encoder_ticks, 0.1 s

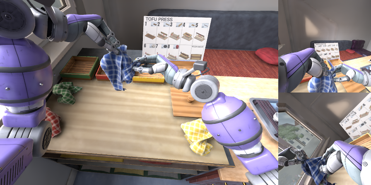R joints 46 29 -24 118 66 -35 63, 506 9 284, 0 100 -8, 100 0 0, 12, tips 15 31 124, 21 59 125, 4 58 126, -12 60 122. L joints 69 20 -7 124 56 -97 48, 499 66 351, 1 -66 -75, -98 14 -14, 0, tips 14 -40 125, 22 -50 126, 5 -51 126, -13 -47 122. Torso joints 404. Base. Head 0 50. Camera 172 0 539, 64 0 -77, 0 -100 0
2574,2379,1777,3391,2794,1646,2770,12,15,31,124,21,59,125,4,58,126,-12,60,122,2828,2272,1972,3464,2680,944,2590,0,14,-40,125,22,-50,126,5,-51,126,-13,-47,122,404,0,0,2048,2049,2617

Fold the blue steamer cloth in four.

2574,2379,1777,3391,2794,1646,2770,4,15,36,124,21,54,125,4,53,126,-12,54,122,2828,2272,1972,3464,2680,944,2590,0,22,-83,98,17,-22,111,5,-37,117,-13,-47,121,404,0,0,2048,2048,2617
